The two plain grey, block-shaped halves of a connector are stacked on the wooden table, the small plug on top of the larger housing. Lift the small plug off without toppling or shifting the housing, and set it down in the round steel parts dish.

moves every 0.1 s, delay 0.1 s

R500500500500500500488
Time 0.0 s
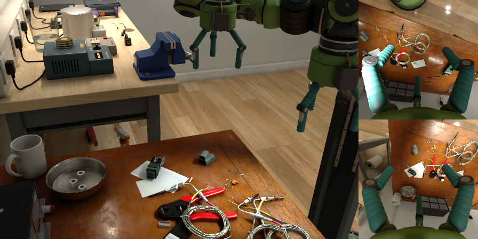C529 R520575455500600500588500453102e506548516 L566584398500600500588500453102e631537374

R499509501499500499500
R499523501498500497477
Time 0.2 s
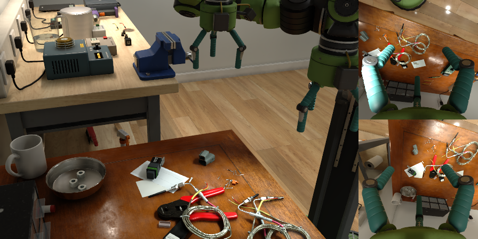C529 R520575455500600500588500453091e506547517 L566584398500600500588500453102e631537374

R498540502497500494500
R498554503496500491488
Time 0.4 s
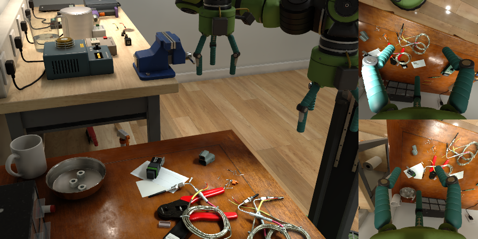C529 R520581455503600499588497453079e509544522 L567584398500600500588500453102e631537374

R497562503495501490500
R497567503494501490491
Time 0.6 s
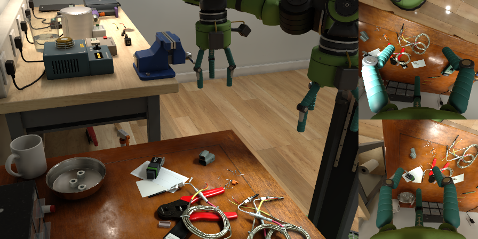C529 R519591455509600496588490453067e512540527 L567584398500600500588500453102e632537374

R497569502493501489500
R497570502493501489500
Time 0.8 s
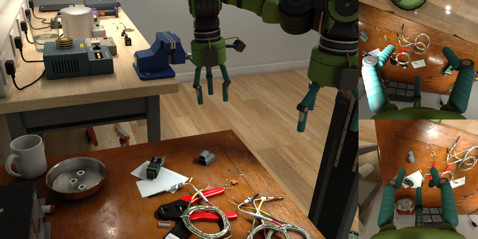C529 R519605455517598492586481453060e514538529 L567584398500600500588500453102e632537374

R497570502494501490500
R498568503494501490500
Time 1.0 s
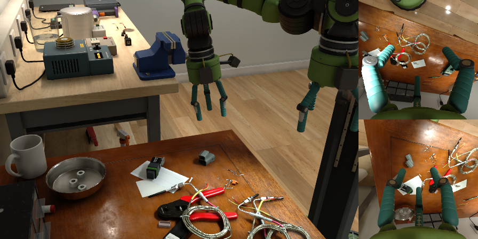C529 R518614456521597489585476453060e513538529 L567584398500600500588500453102e632537374

R499560502495500492500
R499549502496500493500
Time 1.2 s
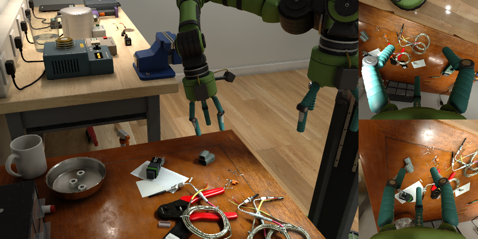C529 R518625456527595486583470454060e512541527 L566584398500600500588500453102e632537374

R500534501497500496500
R500519501
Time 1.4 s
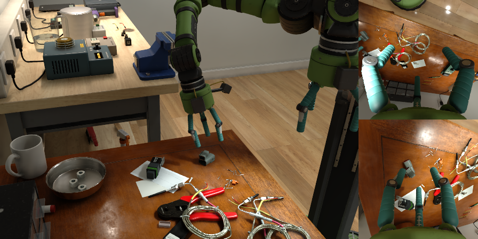C529 R518632456530594484582466455060e511543525 L566584398500600500588500453102e632537374

hold
hold
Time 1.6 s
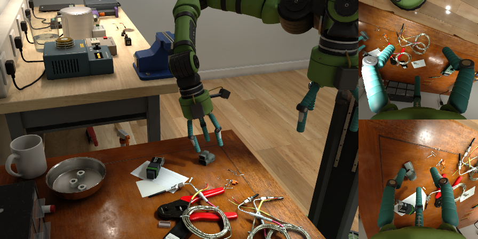C529 R518634456530594483582466455060e510544525 L566584398500600500588500453102e632537374

hold
R500501500
R500507500
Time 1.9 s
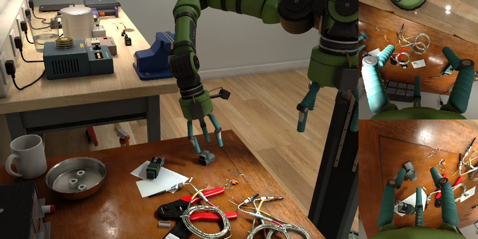C529 R518634456530594483582466455060e510544525 L567584398500600500588500453102e632537374

R499514500
R499518500
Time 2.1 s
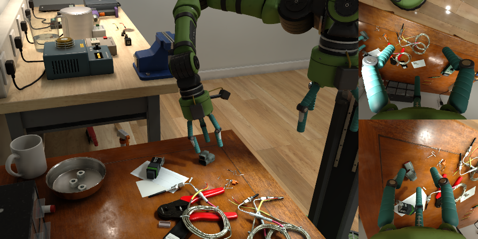C529 R518635456530594483582466455060e510545524 L567584398500600500588500453102e632537374

R500518500
R500514500
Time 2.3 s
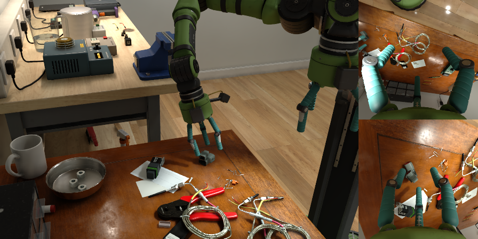C529 R518639456530594483582466455060e509546523 L566584398500600500588500453102e631537374

R500510500500500500470
hold
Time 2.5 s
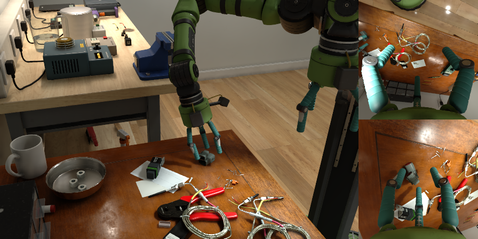C529 R518640456530594483582466455060e509547523 L566584398500600500588500453102e631537374

hold
hold
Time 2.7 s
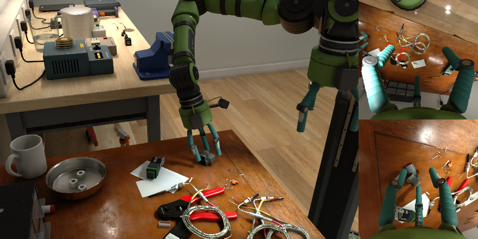C529 R518641456530594483582466455037e509548523 L567584398500600500588500453102e631537374

R500500500
hold
hold
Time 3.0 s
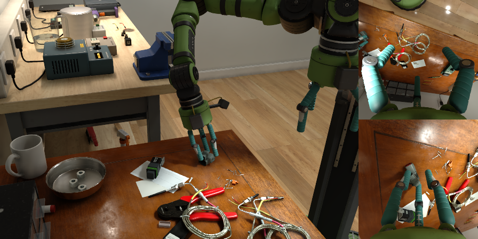C529 R518641456530594483582466455036e509548523 L567584398500600500588500453102e631537374

R500500500500500500504
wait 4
R499491500500503500500
R497483499500508500500
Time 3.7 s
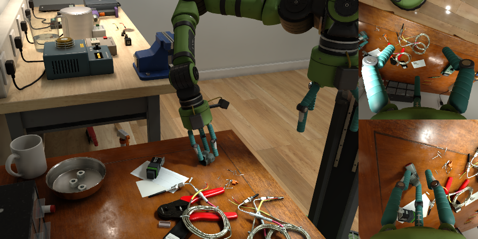C529 R518641456530594483582466454036e509547523 L566584398500600500588500453102e631537374

R491477496500514500500
R486476494499519499500
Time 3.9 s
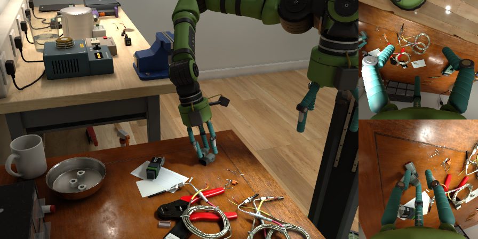C529 R516636456528594481577466447036e510545524 L567584398500600500588500453102e631537374

R479479492499522499500
R474483490499524499500
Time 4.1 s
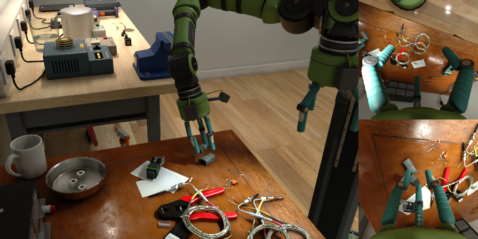C529 R514633455527594478572465440036e511542526 L567584398500600500588500453102e631537374

R471487489499524499500
R470490489499524499500
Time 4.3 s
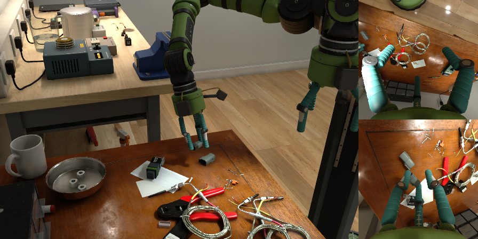C529 R509631453524593474563464431036e511542526 L567584398500600500588500453102e631537374

R469492489499524500500
R469493489499525500500
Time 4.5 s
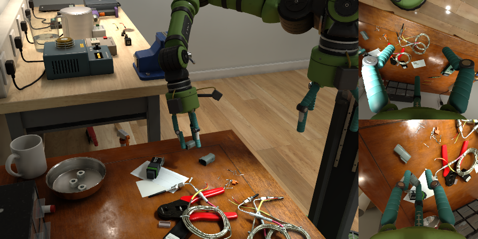C529 R503629451519593469549464421036e512541526 L567584398500600500588500453102e631537374

R469494489499525500500
R469495489499524500500
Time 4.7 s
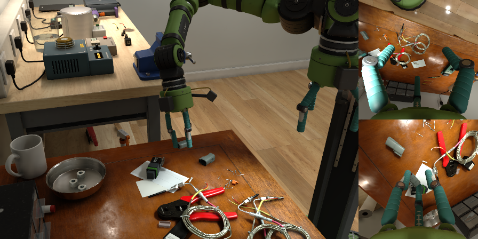C529 R499628450516593467540463416036e511542526 L567584398500600500588500453102e631537374

R469496489499524500500
R469497489499524500500
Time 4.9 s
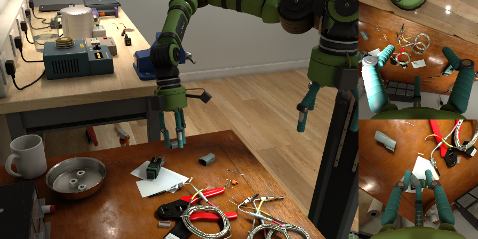C529 R493627447510593464525463411036e511542526 L566584398500600500588500453102e631537374

R469497489499524500500
R469498489499524500500
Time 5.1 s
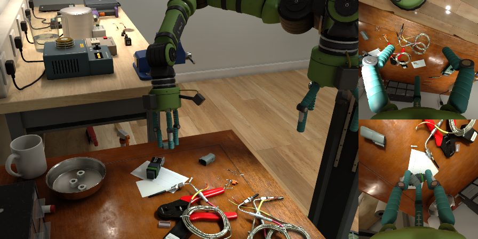C529 R487627446505593463513462408036e510543525 L567584398500600500588500453102e632537374

R468498489499524500500
R468499490499525500500
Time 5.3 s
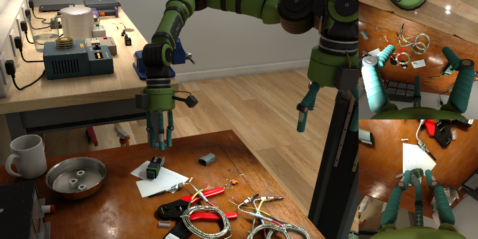C529 R483627444502592462503462408036e510545524 L567584398500600500588500453102e632537374

R468499490499525500500
R468499490499524500500
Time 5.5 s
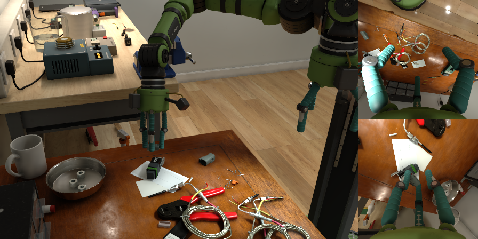C529 R478626443496592462490462408036e509546522 L566584398500600500588500453102e632537374

R468500490499524501500
R468500489499524501500
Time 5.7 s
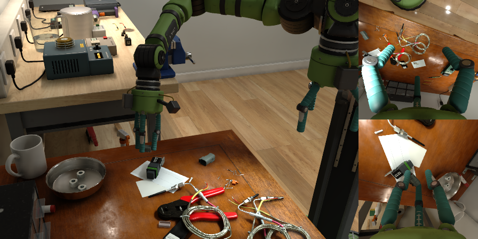C529 R473626441491592462477461411036e508548521 L567584398500600500588500453102e632537374

R468501490499525501500
R468500489499525501500
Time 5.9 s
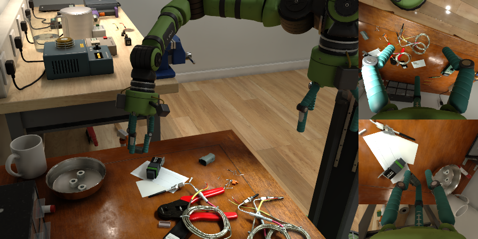C529 R467627439486592463465461415036e507551519 L567584398500600500588500453102e632537374

R468501490499524501500
R469501490500524501500
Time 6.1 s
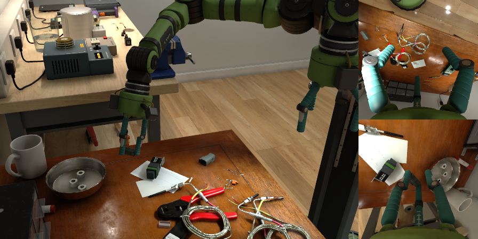C529 R462627438480592465454460421036e506554516 L567584398500600500588500453102e632537374

R469502490500524501500
R469503490499525501500
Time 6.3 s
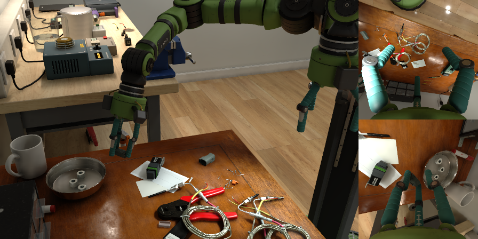C529 R457627436476592469443460428036e505557513 L567584398500600500588500453102e632537374

R468503490499525501500e495515476
R469505491499524501500
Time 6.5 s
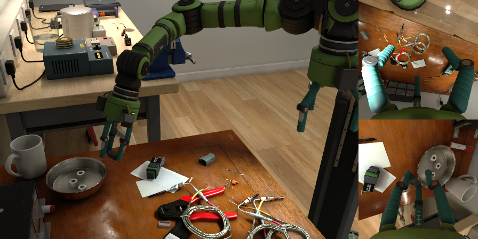C529 R452628435471591472434460437036e504560509 L567584398500600500588500453102e632537374

R469506490500524501500
R470508491500524501500
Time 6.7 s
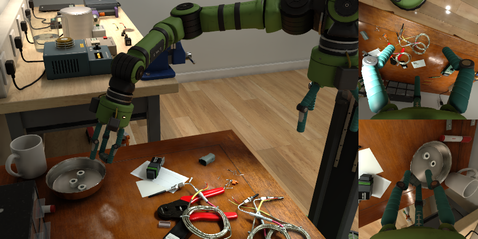C529 R446628433467591476426459447036e503563504 L567584398500600500588500453102e632538374

R474513492500524501500
R479516494500522502500
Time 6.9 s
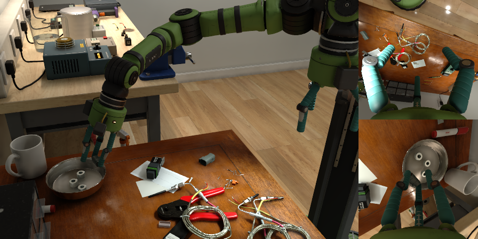C529 R442630432464591481419459458036e503566499 L566584398500600500588500453102e632538374

R487513496500516502500
hold
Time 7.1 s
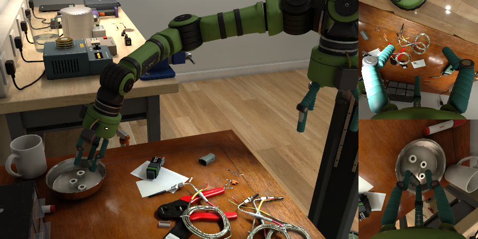C529 R439633431461591486415458468036e503568494 L566584397500600500588500453102e632538374

hold
hold
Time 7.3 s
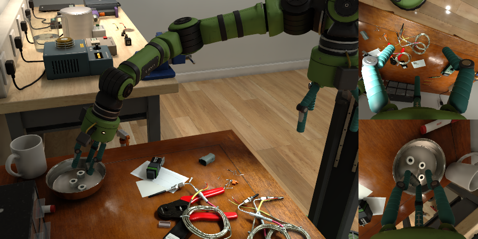C529 R438633431460591486415458469036e503568493 L566584398500600500588500453102e632538374

hold
hold
R500507500
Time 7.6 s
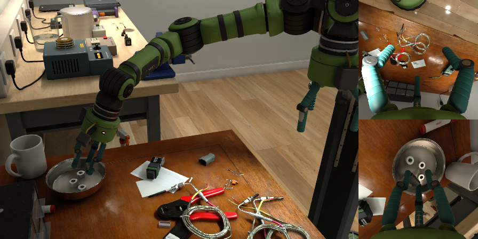C529 R438633431460591486415458469036e503568493 L567584398500600500588500453102e631538374

R500513500
R501518500
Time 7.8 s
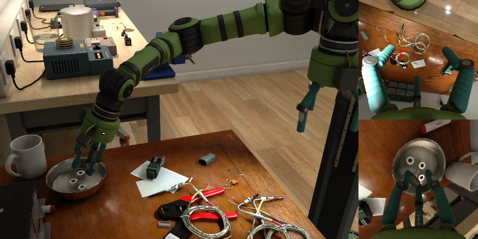C529 R438635431460591486415458469036e503569493 L567584398500600500588500453102e631538374

R501517500
R500515500
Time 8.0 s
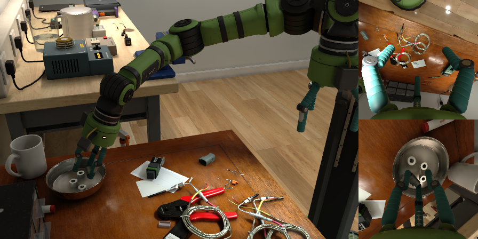C529 R438638431460591486415458469036e503570493 L566584398500600500588500453102e631538374

R500512500
R500509500
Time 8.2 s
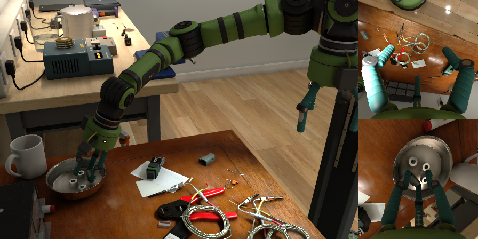C529 R438641431460591486415458469036e503571492 L566584398500600500588500453102e631538374

R500507500
hold
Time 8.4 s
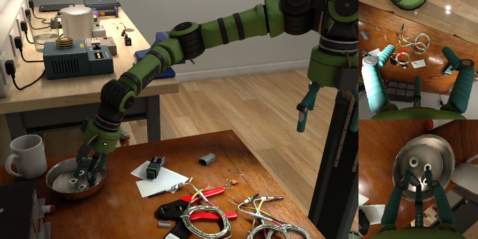C529 R438642431460591486415458469036e504572492 L567584398500600500588500453102e631538374

hold
hold
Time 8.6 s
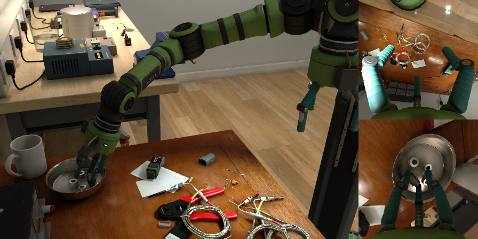C529 R438642431460591486415458469036e504572491 L567584398500600500588500453102e631538374

hold
R500501500500500500512
hold
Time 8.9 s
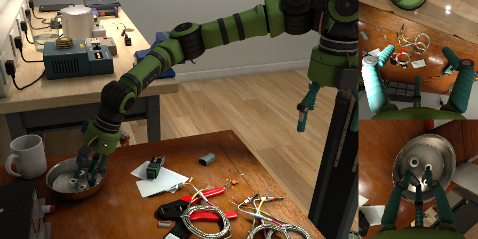C529 R438642431460591486415458469036e504572491 L567584398500600500588500453102e631538374

hold
hold
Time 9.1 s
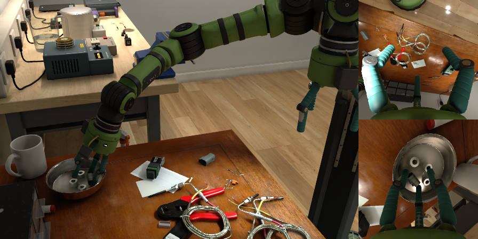C529 R438642431460591486415458469048e504572491 L566584398500600500588500453102e631538374

R500499500
R500493500
R501486500
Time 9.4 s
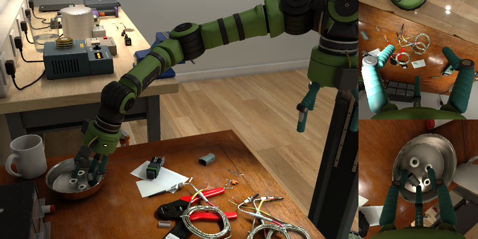C529 R439642431460591486415458469048e504572492 L567584398500600500588500453102e631538374

R503472501
R505461502500500500527
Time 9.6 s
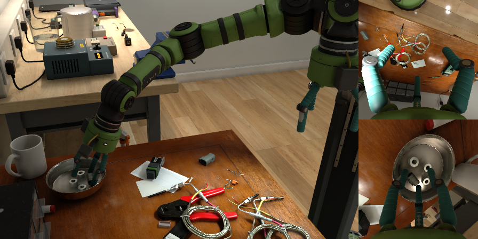C529 R439640431460591486415458469048e503570493 L566584398500600500588500453102e631538374

R508450503
R510447504500500499540
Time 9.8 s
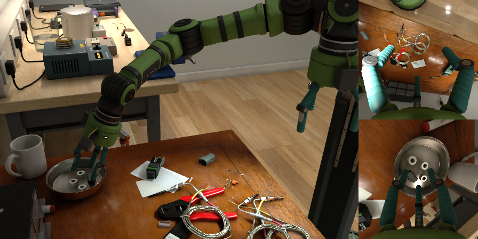C529 R440633431460590486415457469059e503567496 L566584398500600500588500453102e631538374

R510453504500500499533
R508463503
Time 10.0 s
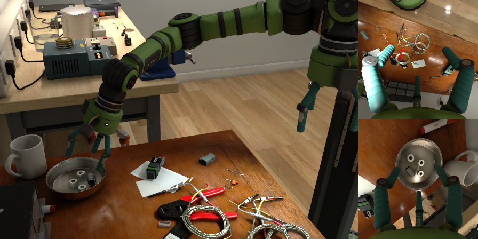C529 R441624432460591486415458469095e502564499 L567584398500600500588500453102e631538374

R505477502
hold
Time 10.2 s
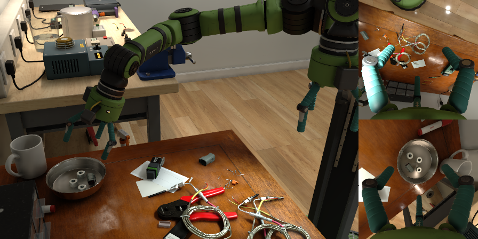C529 R443617432460591486415458469102e502562500 L567584398500600500588500453102e631538374

hold
hold
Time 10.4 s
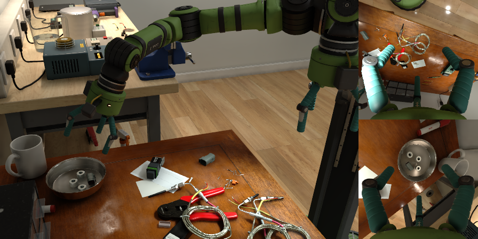C529 R443616432460591486415458469102e502562500 L567584398500600500588500453102e631538374

hold
hold
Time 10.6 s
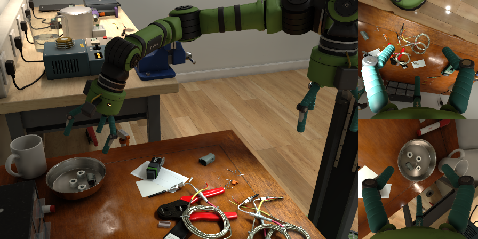C529 R443616432461591486415458469102e502562500 L566584398500600500588500453102e631538374

hold
hold
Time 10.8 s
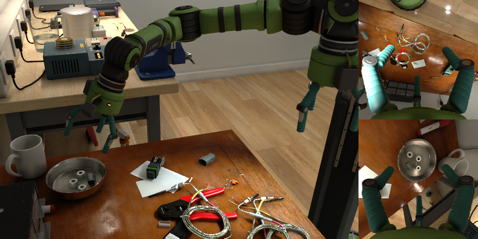C529 R443616432461591486415458469102e502562500 L567584398500600500588500453102e631538374

hold
hold
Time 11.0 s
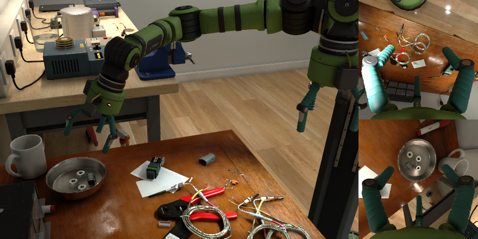C529 R443616432461591486415458469102e502562500 L566584398500600500588500453102e631538374

hold
hold
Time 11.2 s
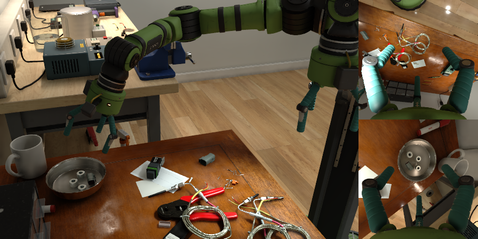C529 R443616432461591486415458469102e502562500 L566584398500600500588500453102e631538374

done
